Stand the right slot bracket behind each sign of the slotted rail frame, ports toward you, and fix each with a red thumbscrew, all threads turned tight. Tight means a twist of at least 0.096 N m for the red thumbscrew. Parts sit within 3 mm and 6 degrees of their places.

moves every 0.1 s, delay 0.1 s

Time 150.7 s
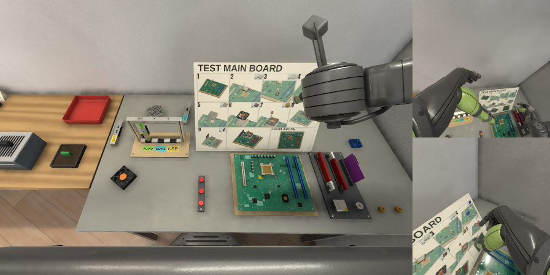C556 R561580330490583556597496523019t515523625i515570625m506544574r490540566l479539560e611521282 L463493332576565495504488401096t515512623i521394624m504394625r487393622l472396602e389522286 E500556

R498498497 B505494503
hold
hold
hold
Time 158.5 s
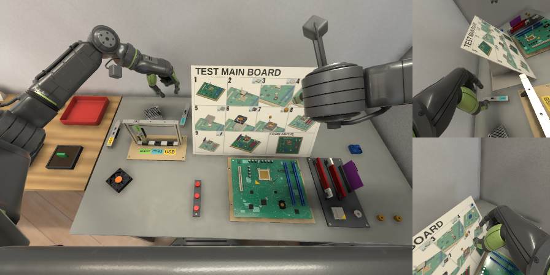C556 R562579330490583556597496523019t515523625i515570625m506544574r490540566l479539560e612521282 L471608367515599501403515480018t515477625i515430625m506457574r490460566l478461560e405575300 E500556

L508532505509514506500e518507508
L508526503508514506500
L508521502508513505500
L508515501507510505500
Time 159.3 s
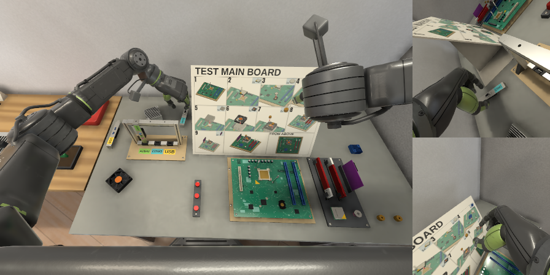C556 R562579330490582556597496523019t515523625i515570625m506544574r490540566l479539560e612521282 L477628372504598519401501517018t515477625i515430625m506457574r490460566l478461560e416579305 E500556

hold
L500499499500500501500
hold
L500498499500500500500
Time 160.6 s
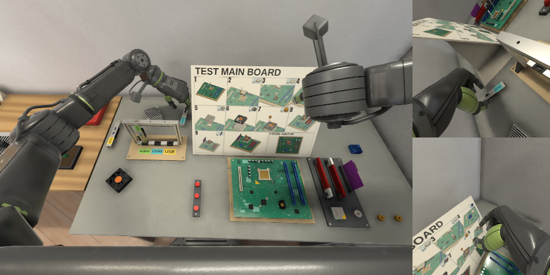C556 R562579330490582556597496523019t515523625i515570625m506544574r490540566l479539560e612521282 L477629372504598520402500518018t515477625i515430625m506457574r490460566l478461560e417580305 E500556

hold
hold
hold
L502503500t500496500i500502500
L505508502t501491498i501506499m500500498r500500498l501500499
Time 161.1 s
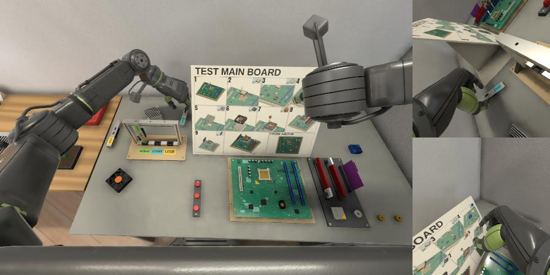C556 R562579330490582556597496523019t515523625i515570625m506544574r490540566l479539560e612521282 L477629371504598520402500518018t515477625i515430625m506457574r490460566l478461560e416580305 E500556

L507518504500501500500t500496500i500502500m501500500r499500500l501500500
L508525506500502501500t500501500m500500501r500500501
L506525505r500500501l500500501
L503519503
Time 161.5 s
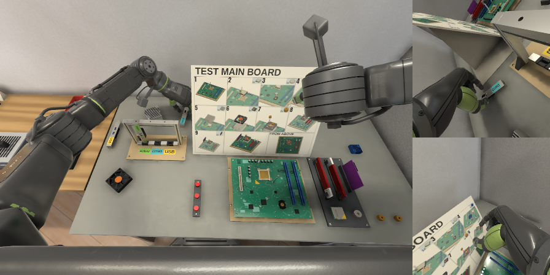C556 R562579330490582556597496523019t515523625i515570625m506544574r490540566l479539560e612521282 L481638374503598520402499520013t515472624i516432625m506457574r490460566l479461559e422582306 E500556

L500511501i499500500
L500504500
hold
hold
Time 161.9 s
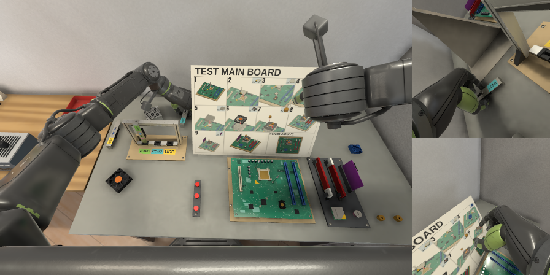C556 R562579330490582556597496523019t515523625i515570625m506544574r490540566l479539560e612521282 L481642375503598520402499520014t515474624i515432625m506457575r490460566l479461560e427584306 E500556

Lt500495500i500504500
hold
Li500505500
Lt500496500i501505500
Lt500496500i501505500
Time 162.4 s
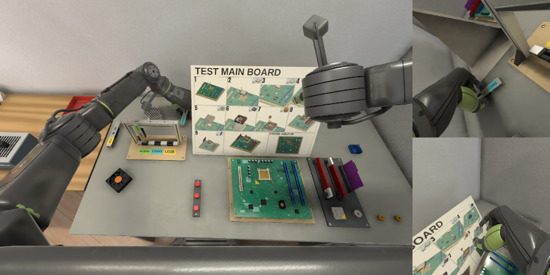C556 R562579330490582556597496523019t515523625i515570625m506544574r490540566l479539560e612521282 L481642375503598520402499520008t515469624i515436625m506457575r490460566l479461560e427584306 E500556

Lt500496500i501505500
Lt500496500i500505500
Lt500498499i500504499
Lt501493498i501509497m500500498r500500498l500500498
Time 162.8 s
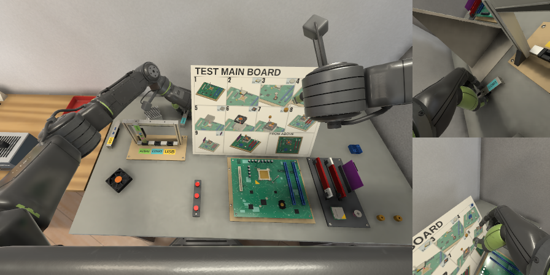C556 R562579330490582556597496523019t515523625i515570625m506544574r490540566l479539560e612521282 L481642375503598520402499520004t515467625i516439626m506457575r490460566l479461560e427584306 E500556

Lt501487496i502513495m500500497r500500497l501500497
Lt501486495i502513495
L499500498t501485495i502514495m500500497r500500497l501499497
L499501498m500500497r500500497
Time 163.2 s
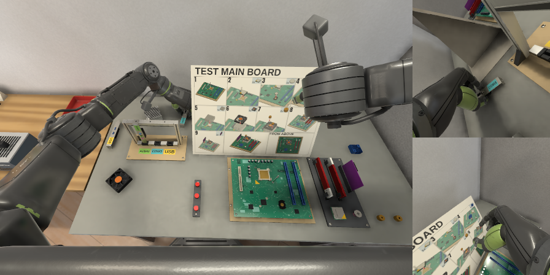C556 R562579330490583556597496523019t515523625i515570625m506544574r490540566l479539560e612521282 L481642375503598520402499520002t515466624i516441625m506456572r490460563l479461557e426584306 E500556

Lt501487496i502512496m500500497l500500498
Lt501486495i502514495m500500497r500500497l500500498
Lm500500497l500500498
Lm500500497r500499497l500499498
Lm500500497l500499498
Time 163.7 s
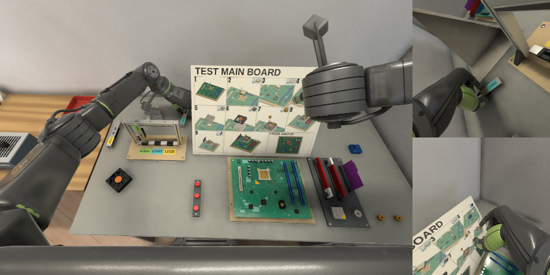C556 R562579330490582556597496523019t515523625i515570625m506544574r490540566l479539560e612521282 L481642375503598520402499520002t515466624i516441625m506456567r490460559l479460553e426584306 E500556

L499499499
L499496499500500500500m500500497r500499498l500499498
L499490499500498497500
L499483499500495494500t501488496i502512496m500499498l500499499
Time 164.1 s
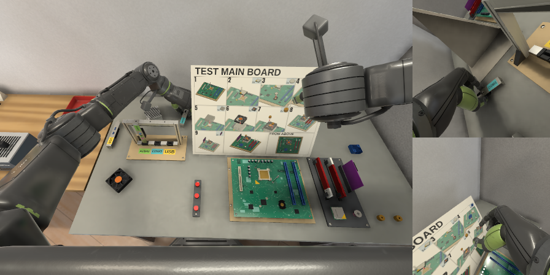C556 R562579330490583556597496523019t515523625i515570625m506544574r490540566l479539560e612521282 L481641375505598520402501519002t515466624i516441625m506456564r490459557l478459551e425584306 E500556

L497480498500491491500t501492498i501507498r499499499
L495479497499487488500t501494499i501506499m500499500r499499500
L493479495499486486500i501506498m500500501r500499501l501500501e473505486
L492479495499486486500i501507498
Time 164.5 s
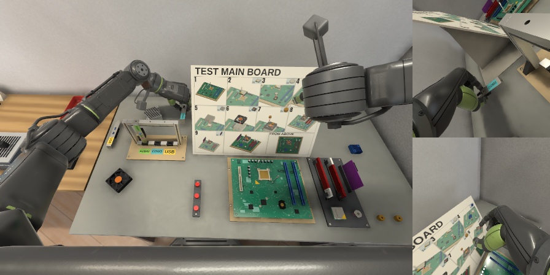C556 R562579330490582556597496523019t515523625i515570625m506544574r490540566l479539560e612521282 L480633374517596520401517502004t515466624i516440626m507455563r490458556l478458551e415586301 E500556

L491479494499486486500m500501502r500500501l501501501
L491480492499487486500
L489480490499487487500
L488480488499486487500
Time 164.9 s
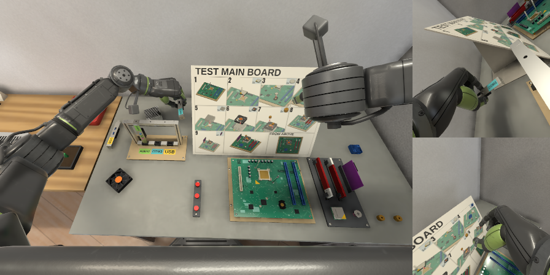C556 R562579330490583556597496523019t515523625i515570625m506544574r490540566l479539560e612521282 L477625372530593523407534485003t515466624i516440626m507456565r490458557l479459552e407588295 E500556

L488480486499486486500
L487481485499487486500
L487482484499487486500
L487483482499487486500
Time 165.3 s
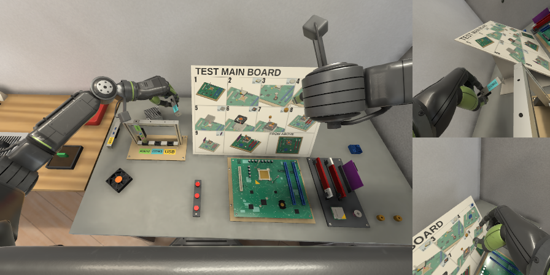C556 R562579330490582556597496523019t515523625i515570625m506544574r490540566l479539560e612522282 L472617366543586528421551466003t515466624i516440626m507456565r490458557l479459552e396591284 E500556

L487484480499486486500
L488484479499486487500
L489485478500487487500e479492470
L490486477500487486500
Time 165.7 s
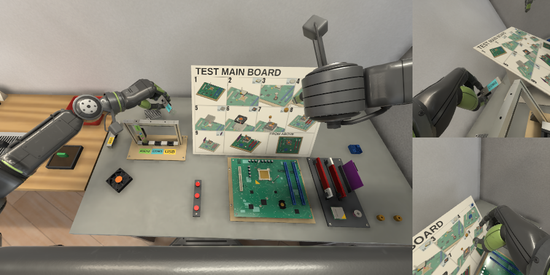C556 R562579330490582556597496523019t515523625i515570625m506544574r490540566l479539560e612522282 L466609358553576538444565450003t515466624i516440626m507456565r490458557l479459552e383589267 E500556

L491488477499486486500t501492497i501508497
L493488477499487487500t501492498i501507498
L494489477499487487500
L494490477499487486500t501493498
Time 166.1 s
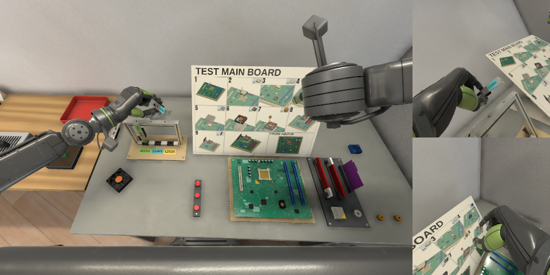C556 R562579330490582556597496523019t515523625i515570625m506544574r490540566l479539560e612522283 L463604348559565548469573439003t515466624i516440626m507456565r490458557l479459552e374578259 E500556

L493493477499486486500
L495495476499486486500t501492498i502509498
L496496478499486487500t501491497i502510497m500499499
L496497479500487487500t501489497i502512496m500499498r500499499l500499499
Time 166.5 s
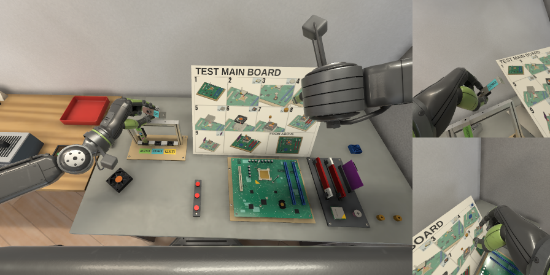C556 R562579330490583556597496523019t515523625i515570625m506544574r490540566l479539560e612522283 L460602340560555557494575434003t515466624i516440626m507456565r490458557l479459552e372575253 E500556

L497498480500487487500t501488496i501513495
L498500481499487486500t502486496i502513495
L498502483499486486500t502485495i502514495r500500499
L498504484499486487500
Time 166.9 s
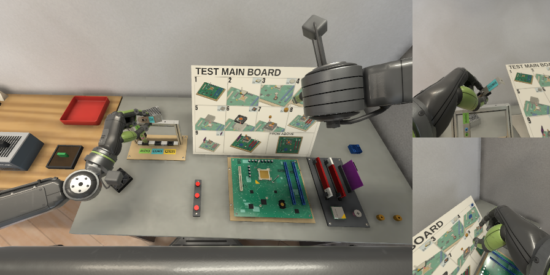C556 R562579330490583556597496523019t515523625i515570625m506544574r490540566l479539560e612522283 L458601333558544568522572434003t515466624i516441625m507455563r490457557l478458551e372578249 E500556

L499505485499487487500t502487496i502512496e510522497
L498507487499487487500t501489496i502511496e513524497
L498509490499486486500t501493498i501507498e515528495
L499510492499486486500t501494498i501506498r500500501
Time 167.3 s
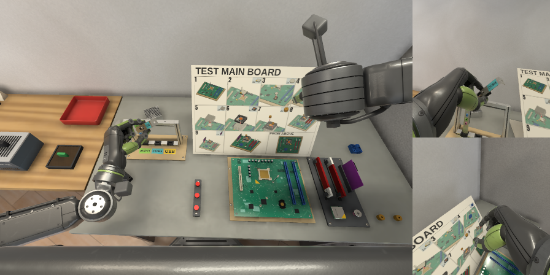C556 R562579330490582556597496523019t515523625i515570625m506544574r490540566l479539560e612522283 L457604327550534580552562441003t515466624i516441625m507455563r490457556l478458551e378590246 E500556

L499511494499487487500m500500501l500501501
L499512496499487487500
L498513499499486487500m500501502r500500501
L498514500499486487500
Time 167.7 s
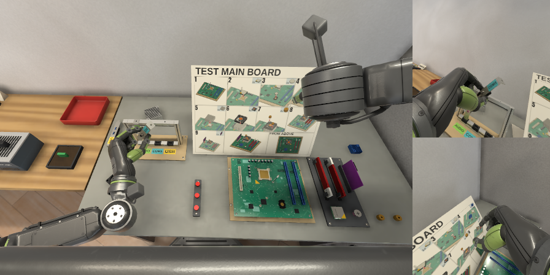C556 R562579330490583556597496523019t515523625i515570625m506544574r490540566l479539560e612522283 L456609326540528587571550451004t515466624i516440625m507455564r490457557l478459552e384600244 E500556

L499514502499486487500
L499514504499486486500
L499514506499486486500
L500514506499487487500
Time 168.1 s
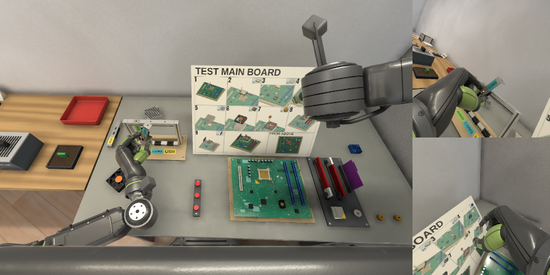C556 R562579330490583556597496523019t515523625i515570625m506544574r490540566l479539560e612522283 L454615328527523594588533467003t515466624i516440625m507456565r490457558l478459552e395611242 E500556

L500513507499487487500
L500513508499487487500
L501511508499488488500e527514507
L501510507499489489500
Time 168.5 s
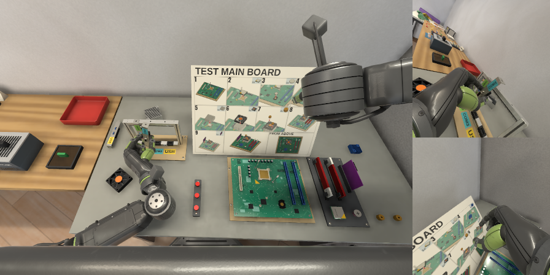C556 R562579330490582556597496523019t515523625i515570625m506544574r490540566l479539560e612522283 L454622332511520597598513486003t515466624i516440625m507456565r490457558l478459552e411621243 E500556

L500508506499490491500
L500506505499492493500
L501504503500495495500
L500502502500497496500
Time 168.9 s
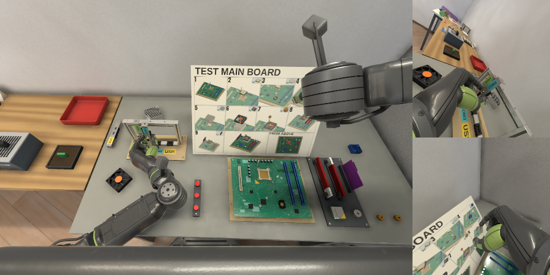C556 R562579330490583556597496523019t515523625i515570625m506544574r490540566l479539560e612522283 L454625335501521598600502498003t515466624i516440625m507456565r490457558l478459552e419624245 E500556

hold
L499499500500499499500
hold
L500499499
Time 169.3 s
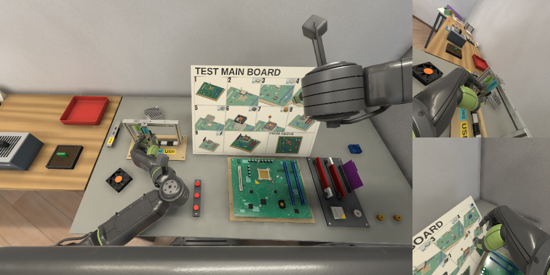C556 R562579330490582556597496523019t515523625i515570625m506544574r490540566l479539560e612522283 L454625335500521598600500500003t515466624i516440625m507456565r490457558l478459552e420625245 E500556

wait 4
L501499500
L502498501
L503498502501500500500
L503498502
